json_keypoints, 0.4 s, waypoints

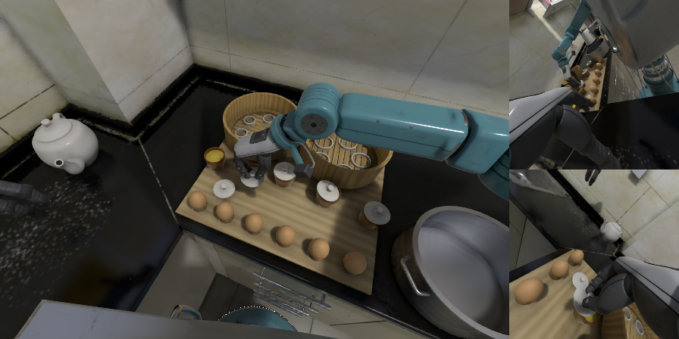R 444 46 103, 0 0 -100, 18 98 0, 7, tips 15 35 125, 21 57 126, 4 57 125. L 241 412 211, 1 0 -100, -37 93 0, 96, tips 15 12 123, 21 -106 124, 4 -106 125. Base. Head 6 54. Camera 147 8 534, 58 6 -81, 11 -99 0
{"right": {"points": [444.0, 46.1, 222.7, 441.4, 33.0, 102.6, 446.3, 59.7, 102.7], "thumb": [15.5, 34.9, 125.1], "index": [21.5, 56.7, 125.5], "middle": [4.2, 57.4, 125.3]}, "left": {"points": [240.5, 412.4, 330.9, 219.9, 466.1, 210.6, 262.3, 358.1, 211.2], "thumb": [15.1, 12.0, 123.1], "index": [21.2, -105.6, 124.2], "middle": [4.1, -106.2, 125.3]}, "base": [0.0, 0.0, 0.000], "head": [0.112, 0.948]}

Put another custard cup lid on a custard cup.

{"right": {"points": [478.9, 49.1, 212.2, 477.5, 39.2, 92.2, 481.1, 58.9, 92.2], "thumb": [16.5, 46.9, 121.1], "index": [20.4, 49.2, 123.1], "middle": [4.2, 53.6, 123.4]}, "left": {"points": [240.3, 411.9, 330.9, 219.8, 465.6, 210.7, 262.2, 357.6, 211.2]}, "base": [-0.2, -0.2, 0.000]}
